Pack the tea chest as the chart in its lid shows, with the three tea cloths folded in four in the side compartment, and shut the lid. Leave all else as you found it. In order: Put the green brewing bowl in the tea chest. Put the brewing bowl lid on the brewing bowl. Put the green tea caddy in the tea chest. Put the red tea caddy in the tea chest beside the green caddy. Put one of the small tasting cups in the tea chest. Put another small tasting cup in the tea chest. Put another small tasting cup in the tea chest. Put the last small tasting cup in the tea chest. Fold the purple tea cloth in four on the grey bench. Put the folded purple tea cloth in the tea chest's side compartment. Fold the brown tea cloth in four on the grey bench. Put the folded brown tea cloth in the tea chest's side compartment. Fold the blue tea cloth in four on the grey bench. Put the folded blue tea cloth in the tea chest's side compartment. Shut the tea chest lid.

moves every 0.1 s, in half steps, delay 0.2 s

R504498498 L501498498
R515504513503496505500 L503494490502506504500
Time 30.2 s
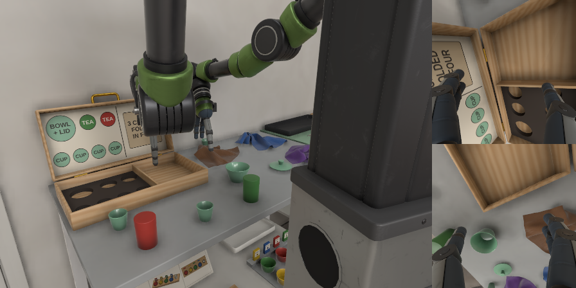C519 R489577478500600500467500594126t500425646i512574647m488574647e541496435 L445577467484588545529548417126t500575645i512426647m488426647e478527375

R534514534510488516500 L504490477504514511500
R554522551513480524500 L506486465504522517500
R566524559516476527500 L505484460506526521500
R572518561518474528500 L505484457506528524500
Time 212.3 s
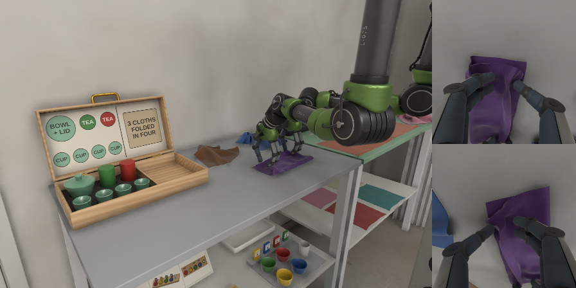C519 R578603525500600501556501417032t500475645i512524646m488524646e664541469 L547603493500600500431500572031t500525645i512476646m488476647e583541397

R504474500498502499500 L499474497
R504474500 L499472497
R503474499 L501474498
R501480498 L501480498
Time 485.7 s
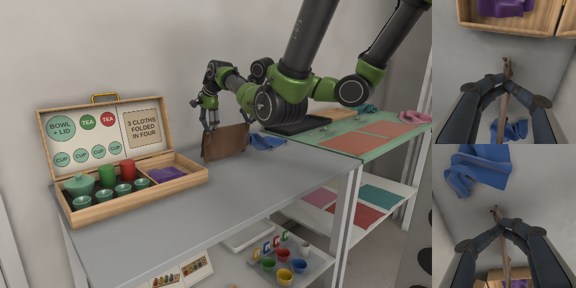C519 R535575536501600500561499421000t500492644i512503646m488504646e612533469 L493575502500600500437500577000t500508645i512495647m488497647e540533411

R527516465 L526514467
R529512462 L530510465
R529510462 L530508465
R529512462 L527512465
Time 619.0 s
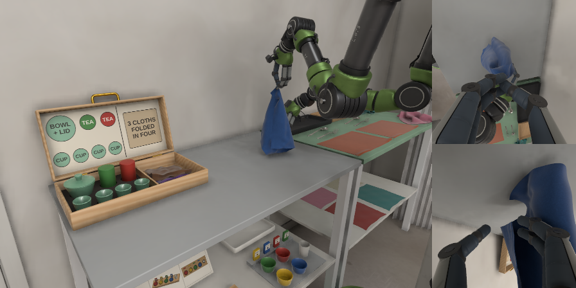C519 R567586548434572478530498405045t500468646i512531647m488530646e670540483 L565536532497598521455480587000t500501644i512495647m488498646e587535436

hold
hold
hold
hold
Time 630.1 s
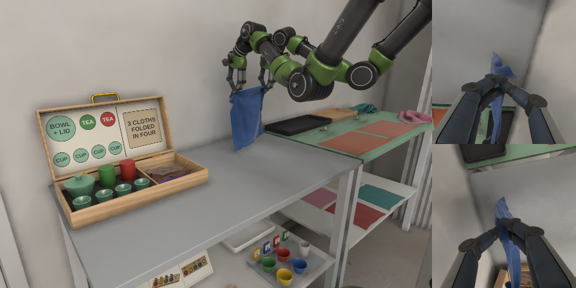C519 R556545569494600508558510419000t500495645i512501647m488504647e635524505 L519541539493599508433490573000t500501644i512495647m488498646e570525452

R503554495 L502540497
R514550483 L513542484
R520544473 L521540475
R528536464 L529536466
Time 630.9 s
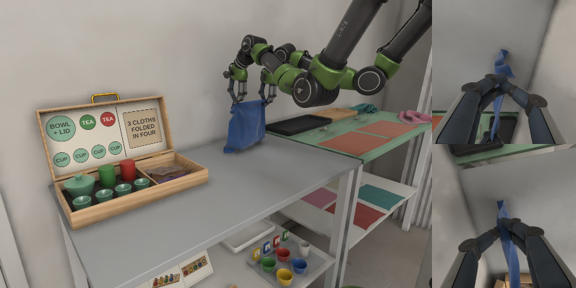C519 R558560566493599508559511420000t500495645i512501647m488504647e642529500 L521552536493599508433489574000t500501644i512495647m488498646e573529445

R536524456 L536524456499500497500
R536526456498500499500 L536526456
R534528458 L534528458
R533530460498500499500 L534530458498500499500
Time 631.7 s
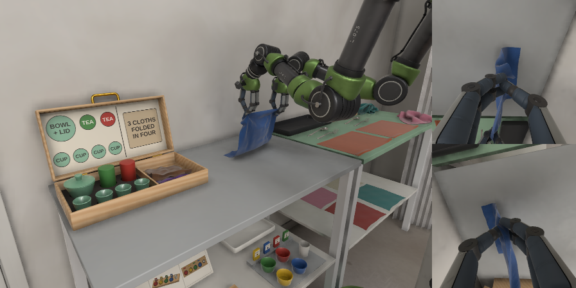C519 R569568553494599508559510420000t500495645i512501647m488504647e654536489 L532561522494600508433490574000t500501644i512495647m488498646e581536431

R532534461498500496500 L531534460497500498500
R532534461498500496500 L531534460497500498500
R531534460498500496500 L532534461497500498500
R532534461495500497500 L532534461495500497500
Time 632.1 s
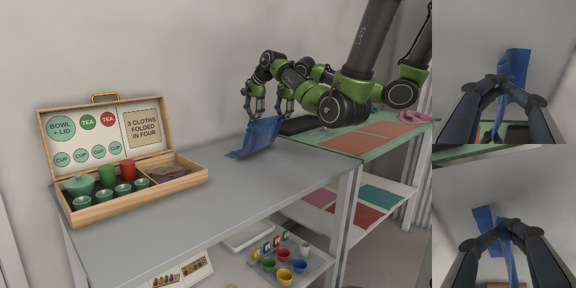C519 R574574546495600506559508420000t500495645i512501647m488504647e660538485 L537567516495600506433492574000t500501644i512495647m488498646e585539424

R531534460495500497500 L532534461496500495500
R532534461492500495500 L532534461493500493500
R530532462490500493500 L531532463491500492500
R522524474 L523522472
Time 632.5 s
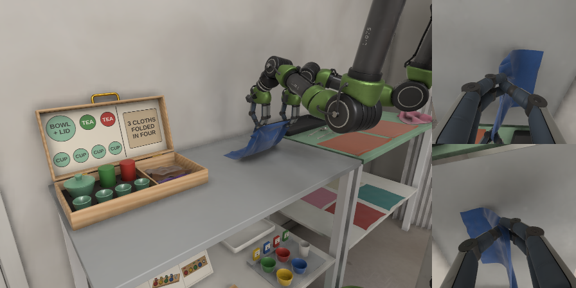C519 R580580539497600504559505419000t500495645i512501647m488504647e667540481 L543573509497600504433495574000t500501644i512495647m488498646e589540416

R513512484 L513512484
hold
hold
hold
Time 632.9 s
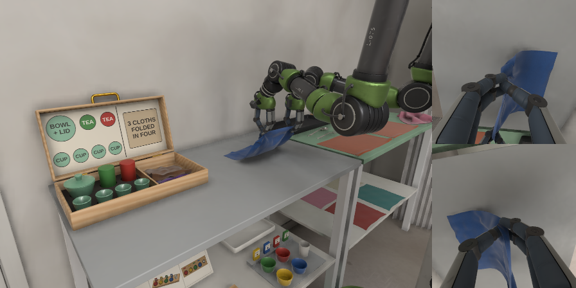C519 R583584535499600500559500419000t500495645i512501647m488504647e669540480 L546577505500600500433500574000t500501644i512495647m488498646e589540414

hold
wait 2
R508510491503500502500 L508510488503500502500
R515520484505500503500 L516522479504500505500
R520528477507500504500 L523532472506502506500
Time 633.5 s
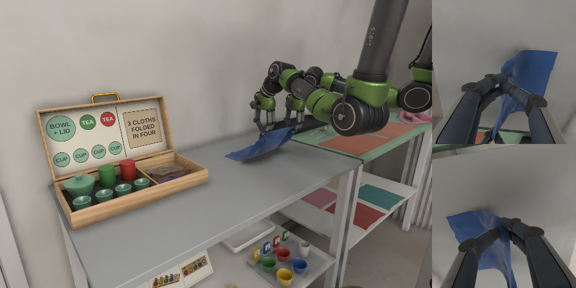C519 R583584535500600500559500419000t500495645i512501647m488504647e669540480 L546577505500600500433500574000t500501644i512495647m488498646e590540414

R522528474508498505500 L525534469507502507500
R523532472508500505500 L525536469508500505500
R524532475508500505500 L525538469510500507500
R521532475508500505500 L525538469510500507500
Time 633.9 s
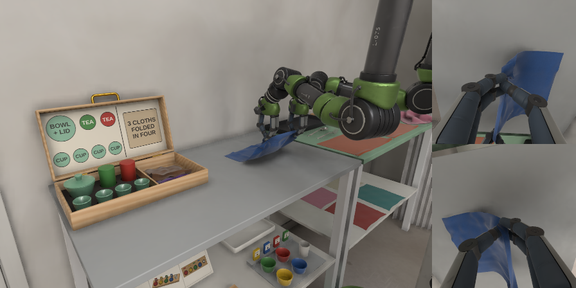C519 R586588532497600504559505419000t500495645i512501647m488504647e674541477 L549582501497600503433496575000t500501644i512495647m488498646e592541408

R520530477510500507500 L525538469509500508500
R520528477509500508500 L524538470509500508500
R520526477511500509500 L524538470509500508500
R520526477511500509500 L525538469511500509500
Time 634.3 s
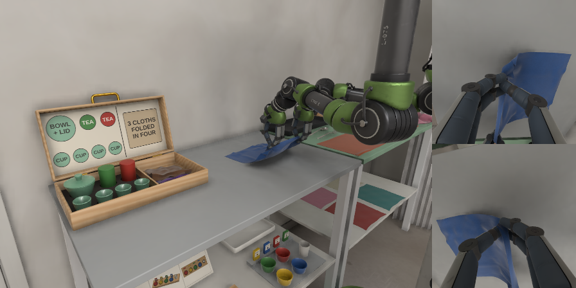C519 R589594528494599508559510420000t500495645i512501647m488504647e680541473 L553588497493599508434489574000t500501644i512495647m488498646e595541398

R520524477511498509500 L527538470512500508500
R520526477511500509500 L527538470512500508500
R520524477511500509500 L527538470512500508500
R518524476511500509500 L526536467511500509500
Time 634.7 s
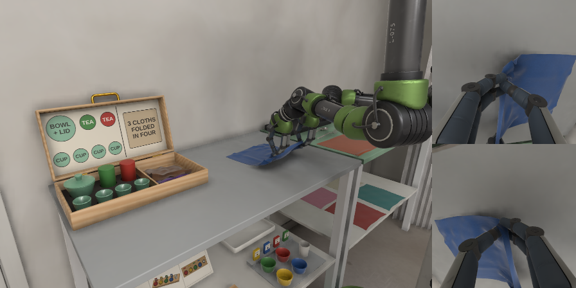C519 R592598525489598514558518421000t500495645i512501647m488504647e687541471 L556594492489598514434482573000t500501644i512495647m488498646e598540389

R520524477511500509500 L526536467512502510500
R518524476511500509500 L527536465512502510500
R518522476511500509500 L526534467512502508500
R512514482 L520524477508500505500
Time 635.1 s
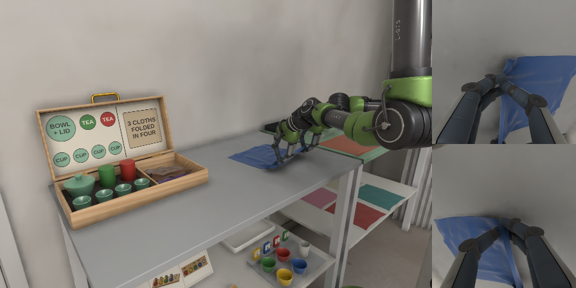C519 R595602521484597521557526422000t500496645i512501647m488504647e695540469 L561601487483596521436473572000t500501644i512495647m488498646e598537379

R509508489505500503500t500522487
hold
hold
L501500498
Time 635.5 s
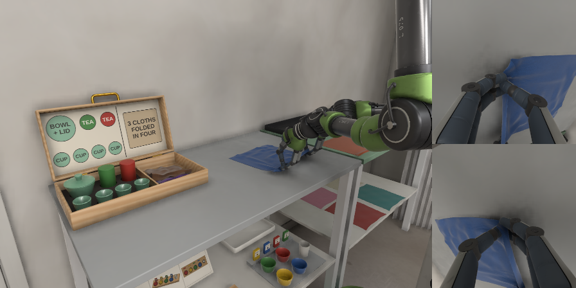C519 R596604519481595524556530423000t500496645i512501647m488504647e698539468 L563604484481595524436469571000t500501644i512495647m488498646e598536375

hold
R501498498t500519489i500485492m500483491 Lt500484490i500517491m500512493
R501496498t500504496i500499497m500497496 L501498498t500499497i500503496m500499498
Rt500487500i500511500m500511499 Lt500514500i500489499m500485500
R501496498t500482501i500517500m500518500 L501496498t500520501i500486499
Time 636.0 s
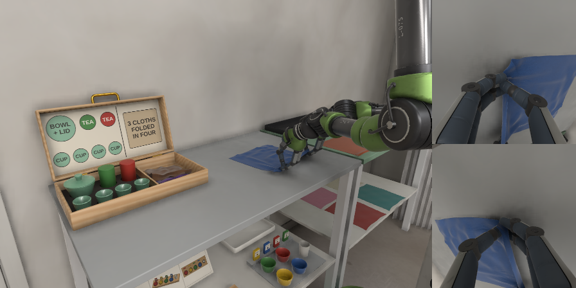C519 R597604519481595524556531423000t500495645i512502647m488504647e698539468 L563604484481595524436469571000t500501644i512495647m488497646e598536375

R502496497t500479502i500517500m500520500 L502496497t500521503i500485501m500485502
R505494496t500488501i500516500m500513500 L503494495i500488501m500488502
Rt500496500i500509500m500505500 Lt500506501
Ri500504501 L504496498
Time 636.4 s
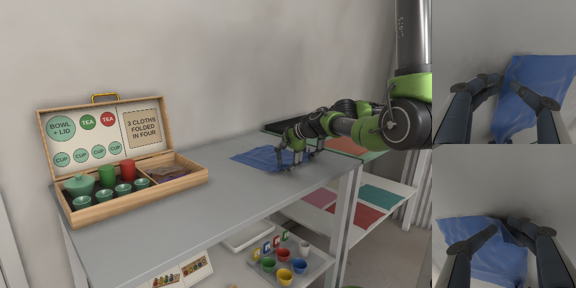C519 R597604519481595524556531423024t500478646i512516646m488520647e698539468 L563604484481595524436469571020t500520645i512483646m488483646e598536375

R501498498 Lm500498500
hold
hold
hold
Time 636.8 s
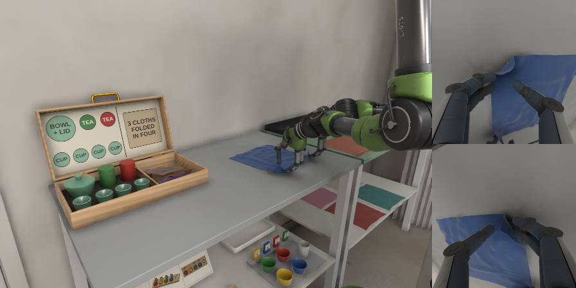C519 R597603519481595524556531423030t500476645i512523647m488523647e699539468 L564603483481595524436469571029t500524646i512478647m488478647e598536374

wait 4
R501480496497500498500t500493500i500507500m500507500 L499480494495500497500t500507500i500493500m500493500
R501464496492498495500 L496464495490498493500
R494452501487498491500 L484452502487498491500
R487454513484496487500 L473454511484500487500i500497500
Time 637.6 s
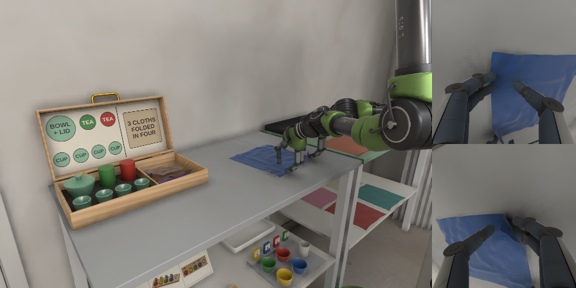C519 R597603519481595524556530423031t500475645i512523647m488524647e699539468 L564603483481595524436470571031t500525646i512477647m488477647e598536374

R479464522484496487500 L461462523484500487500
R471474529485494486500 L454472530484502487500
R468484534486496489500 L449484534486500489500
R467492536488496490500 L448492536488500490500
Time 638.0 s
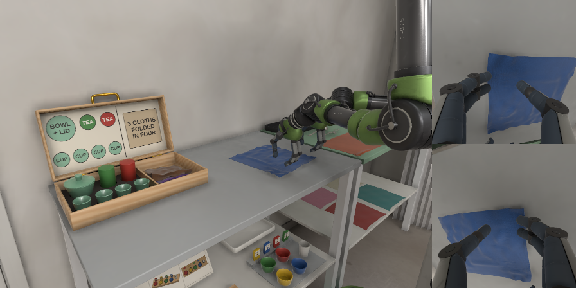C519 R596596520487598516558521422043t500469645i512529647m488530647e694540469 L560596484487598516434479572043t500531646i512471647m488471647e599537379

R466500538489496491500 L449500534489500491500
R466506538489496491500 L451506535488500492500
R465512539491496492500 L452512533490500493500
R465516539491496492500 L452516533490500493500
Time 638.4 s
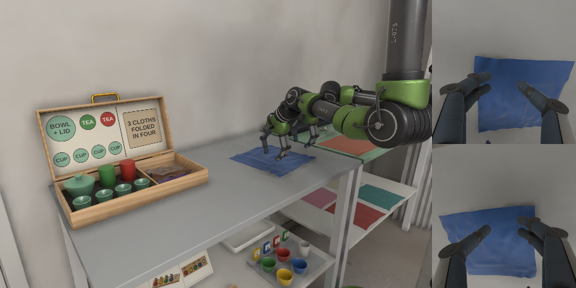C519 R590595525492599509561511422043t500469645i512529647m488530647e684541472 L552594490493599509433489574043t500531646i512471647m488471647e598540391

R465518539491496492500 L452520533491500492500
R467518536491496492500 L455520533491500492500
R476512525 L468514524
R489506514 L482506512497500498500
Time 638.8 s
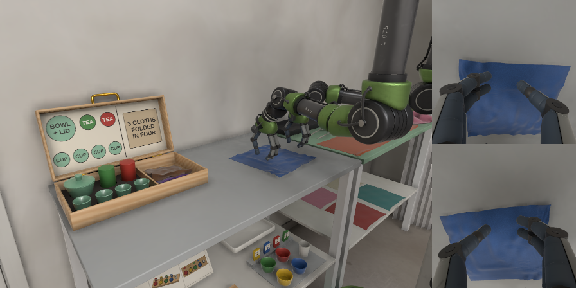C519 R585597532497600503564504423043t500469645i512529647m488530647e674541477 L544597495497600503433496574043t500531646i512471647m488471647e594541402

hold
hold
hold
hold
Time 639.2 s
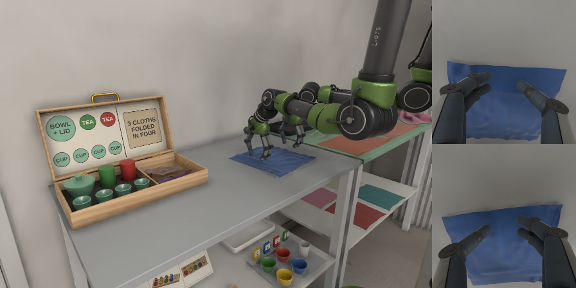C519 R581599535500600500565500424043t500469645i512529647m488530647e669540480 L540599498500600500433500574043t500531646i512471647m488471647e592541408

R500510500 L500510500
R498520503498500499500 L501520503
R498528503498498499500 L499528504
R498530503 L499530504
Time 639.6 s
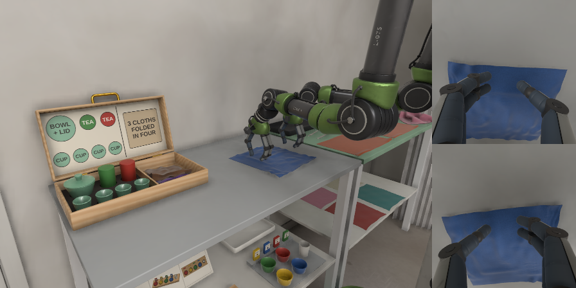C519 R582599535500600500565501424043t500469645i512529647m488530647e669540480 L540599498500600500433500574043t500531646i512471647m488471647e591541408

R498532503 L499530504
R498530503 L499528504500502500500
R499520502 L501520503
hold
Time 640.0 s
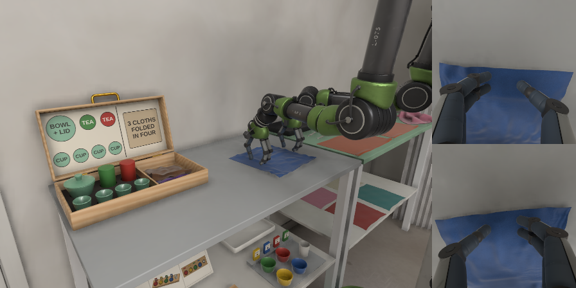C519 R581604536500600500565499424043t500469645i512529647m488530647e667540480 L540604499500600500433500574043t500531646i512471647m488471647e591541409

hold
R501500498
hold
hold
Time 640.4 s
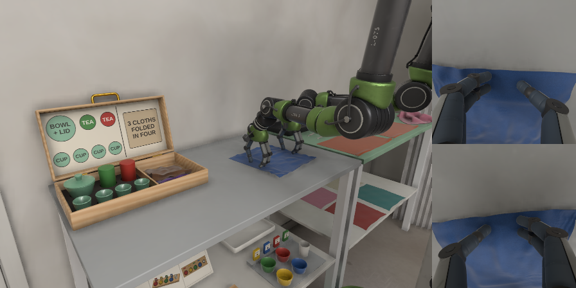C519 R581607536500600500565500424044t500469645i512529647m488530647e667540481 L540607500500600500434500575043t500531646i512471647m488471647e591541410

L501500498
R501502498 L501502498
R501504498 L501504498
R501506498 L501506498
L501506498
R503506499 L501506498
L501506498
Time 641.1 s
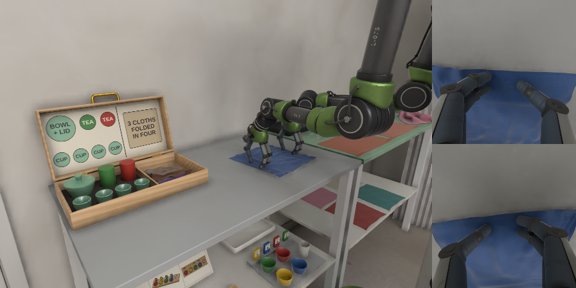C519 R581607536500600500565500424044t500469645i512529647m488530647e667540481 L540607499500600500434500575043t500531646i512471647m488471647e591541410

hold
hold
Ri500501500 L501504498t500501500i500499500
hold
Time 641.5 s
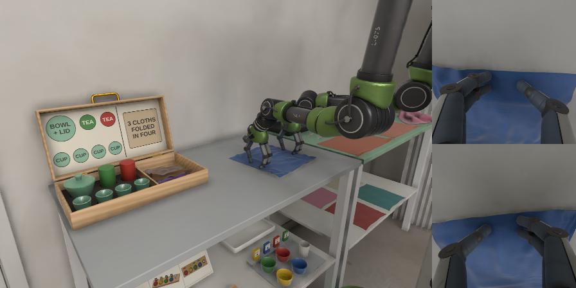C519 R581608536500600500565499424043t500469645i512530646m488530647e666540481 L540608499500600500434500575043t500530646i512470647m488470647e590541410

R503504499500498500500
hold
Lt500501500
R503502499500500500500
hold
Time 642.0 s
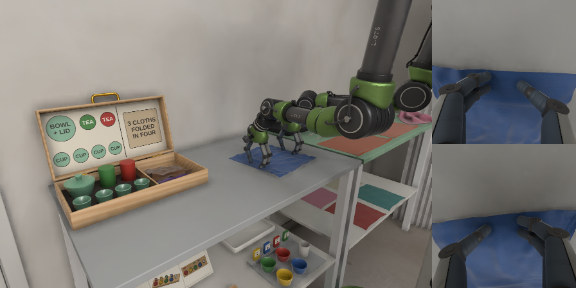C519 R581608536500600499566499425044t500469645i512530646m488530646e666540481 L540608499500600500434500575043t500531645i512470646m488470647e590541410

hold
Ri500500501 Lt500501500
R503504499 L501504498498500499500
Rm500499500
Lm500500499
R503506499
hold
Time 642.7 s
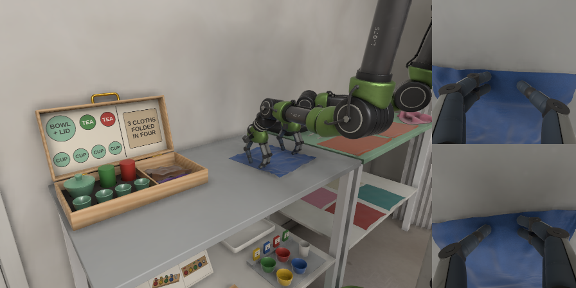C519 R581608536501600499566499424044t500469645i512530646m488530646e666540481 L540608500500600499434501575043t500531645i512470646m488470646e590541411

Lt500502500m500500501
Lm500500501
Rm500500501
hold
Lt500501501
hold
Rm500499500
R504504498t500505500i500495500m500494500 Lt500496500i500505500m500505500
L502506497t500495500
Ri500495500 Lm500505500
Rt500505500i500495500m500494500 Lt500495500i500505500m500505500
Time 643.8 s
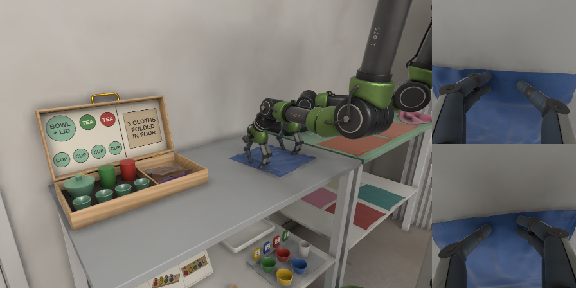C519 R581608536501600499566499425040t500471645i512529647m488528647e666540481 L540608500500600499434501575041t500530645i512472646m488472647e590541411

Rt500505500i500495500m500494500 L502504497t500495500i500505500m500505500
R501506498i500495500 Lm500505500
Rt500505500i500495500m500495500 L502506497t500496500i500504500m500505500
R501504498t500505500i500495500m500495500 Lt500496500i500504500m500505500
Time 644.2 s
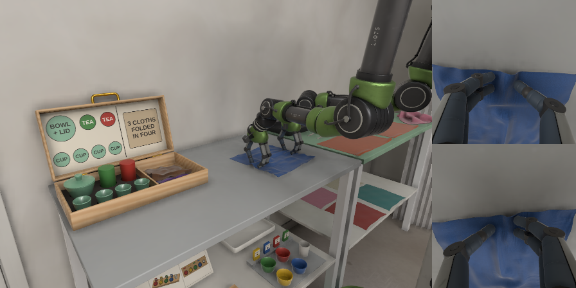C519 R581608536501600499566499425029t500477645i512524646m488522647e666540481 L540608500500600499434501575030t500525645i512477646m488477647e590541411

Rm500495500 Lt500496500i500504500m500505500
R503504499t500505500i500496500m500495500 Lt500496500i500504500m500505500
Rt500505500i500496500m500495500 Lt500496500i500504500m500505500
Rt500505500i500496500m500495500 Lt500496500i500504500m500505500
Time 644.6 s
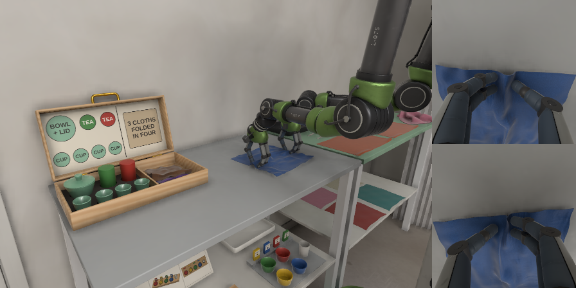C519 R581608536500600499566499425020t500482645i512519646m488517647e666540481 L540608500500600499434501575021t500521645i512481646m488483647e590541411

R504506498t500505500i500496500m500495500 Li500504500m500505500
Rt500505500i500496500m500495500 Lt500496500i500504500m500505500
Rt500505500i500496500m500495500 Li500504500m500505500
Rt500505500i500496500m500495500 Lt500497500i500504500m500505500
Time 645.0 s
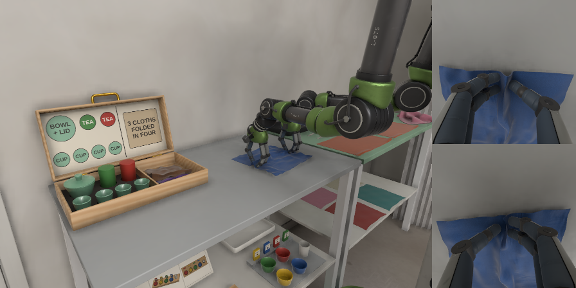C519 R580608536500600499566499425010t500486645i512515646m488512646e666540481 L540608500500600499434501575012t500517645i512486646m488488646e590541411

Rt500505500i500496500m500495500 Lt500497501i500504501
R503504499t500505500i500496500m500495500 Lt500497501i500504501m500504501
Rt500505500i500496500m500495500 Lt500497500i500504500m500504500
R503506499t500506500i500495500m500494500 Lt500496500i500505500m500505500
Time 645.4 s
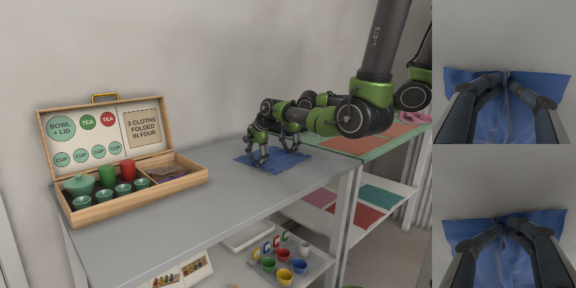C519 R581608536500600499566499425002t500491646i512512646m488508647e666540481 L540608500500600499434501575004t500513645i512490646m488493646e590541411

Rt500501499m500499499 Lt500495500i500505500m500506500
R503506499i500493499 Lt500498500i500505500
Ri500492499 L502506497t500501500i500506500m500501500
R503504499t500507497i500496498m500495498 Lt500494497i500505498m500506497
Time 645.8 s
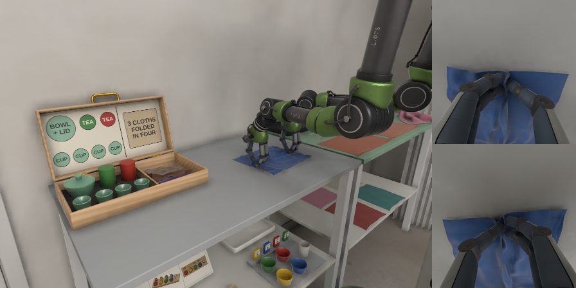C519 R581607536500600499566499425000t500491646i512510647m488508647e666540481 L540607500500600499434501575000t500512646i512494647m488495648e590541411

Rt500516493i500491495m500488495 L501506498t500484493i500511494m500512494
Rt500524488i500485492m500481492 Lt500476488i500516491m500519490
Rt500525486i500482491m500479490 Lt500474486i500518490m500520489
R504506498 L502504497
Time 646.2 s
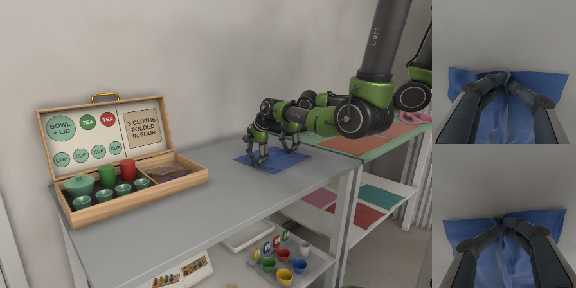C519 R580607536500600499566499425000t500492646i512509647m488508647e666540481 L540607500501600499434501575000t500511646i512495647m488496647e590541411

Lt500475487
R504504498
hold
L502506497
R504506498
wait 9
R502484497500502500500 L502484497
R502462497500504500500 L501464498
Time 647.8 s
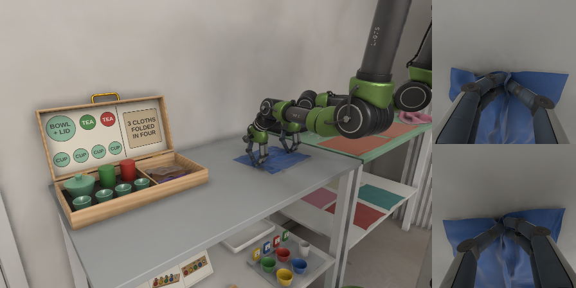C519 R581608536500600499566499425000t500492646i512508646m488508647e666540481 L540608500500600499434501575000t500511645i512495647m488496647e590541411

R499442497502506501500 L500442500
R500432500502506501500 L499432502502502501500
R499430502 L499430502
R499430502 L498430503
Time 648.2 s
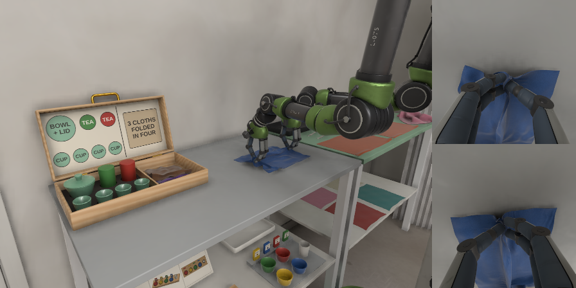C519 R580601536500600500564500423000t500493646i512508646m488508647e667540481 L540601500500600499434501575000t500510645i512495647m488496647e591541410

R498432503 L497432505
R497432505 L495432508
R493434510 L491434511
R490434512 L489434514
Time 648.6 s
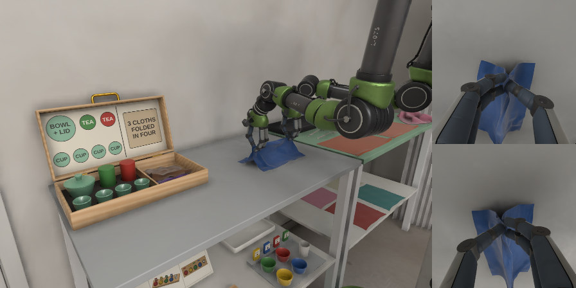C519 R580591536500600500563500422000t500493646i512508646m488508647e667540481 L539591500500600500434500575000t500510645i512495647m488496647e590541410

R486438517503500499500 L484438521
R481442521503500502500 L481442526503500502500
R478446526505500503500 L476446530
R475452531 L471452534505500503500
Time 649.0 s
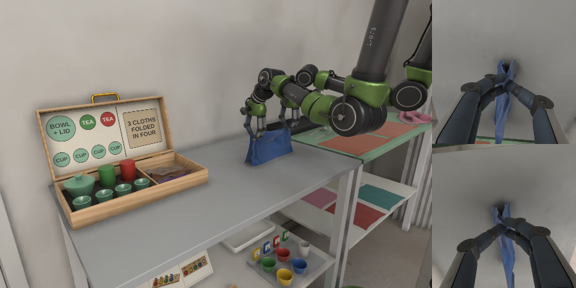C519 R578581539500600500563501422000t500493646i512508646m488508647e664539482 L537581503500600500434500575000t500510645i512495647m488496647e588540414

R472458536505500503500 L468458539505500503500
R469466540505500503500 L466464542504500505500
R464474544507500504500 L462472547506500506500
R463482545 L461480549
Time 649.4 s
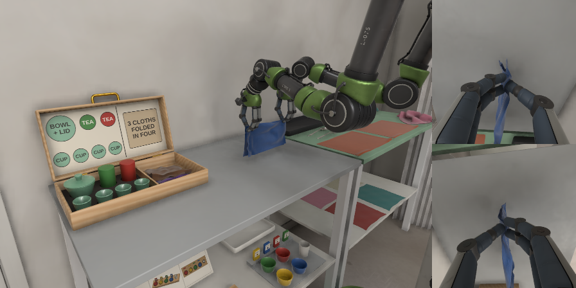C519 R574573544498600503563503422000t500493646i512508646m488508647e659538486 L532573509499600502434497575000t500510645i512495647m488496647e585539420

R462488547506500506500 L460490550507500504500
R462494547 L460496550
R462498547506500506500 L460500550507500504500
R465500546 L462500547
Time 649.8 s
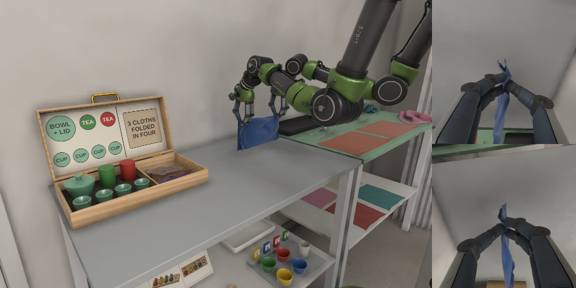C519 R567571552496600505563507423000t500493646i512508646m488508647e653536490 L525571517496600505435494575000t500510645i512496647m488496647e581537427

R475500534505500503500 L473498535
L485498519503500502500
hold
hold
